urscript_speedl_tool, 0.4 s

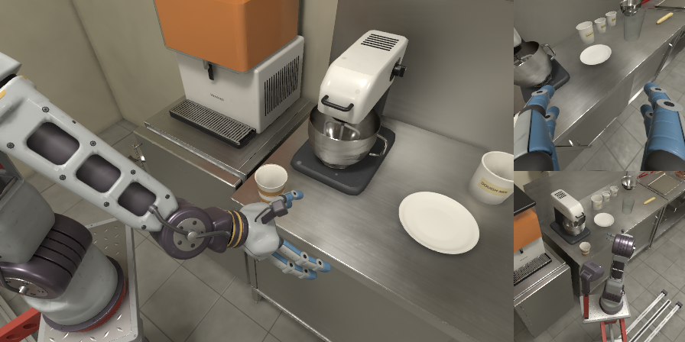R 71 512 316, 78 56 29, 23 16 -96, 126, tips 18 -74 147, 18 74 147, -18 74 147, -18 -74 147. Base. Camera 733, -3 73 68, 100 4 0

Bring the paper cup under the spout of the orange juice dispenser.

speedl(in_tool([-0.053, -0.069, 0.041, 0.46, 0.03, -0.53]), a=5)
rq_move(0)
set_thumb([0.000, 0.000, 0.000])
set_index([0.000, 0.000, 0.000])
set_middle([0.000, 0.000, 0.000])
set_ring([0.000, 0.000, 0.000])
set_base([0.000, 0.000, 0.000])
